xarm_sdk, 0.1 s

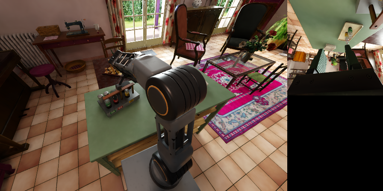R 476 -34 258, 8 -54 -84, 91 39 -17, 48. Base. Camera 14 135 652, 63 -27 -72, -39 -92 0
arm.set_servo_cartesian([476.0, -33.6, 258.0, -168.9, 31.0, 119.0])
arm.set_gripper_position(433)
base.move(0.0, 0.0, 0.0)

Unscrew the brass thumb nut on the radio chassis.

arm.set_servo_cartesian([491.6, -13.0, 253.0, -180.6, 26.5, 97.6])
